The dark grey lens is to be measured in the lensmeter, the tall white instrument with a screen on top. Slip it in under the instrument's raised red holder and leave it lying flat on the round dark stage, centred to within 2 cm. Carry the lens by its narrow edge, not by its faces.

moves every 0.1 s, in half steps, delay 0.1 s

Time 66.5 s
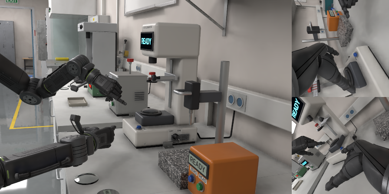C511 R461572490471507596596500529059t513489603i513586605m505537562r492534555l482534549e398566389 L471558534558571541441501581061t513511603i512411604m505463562r492466555l482467550e376557570

done
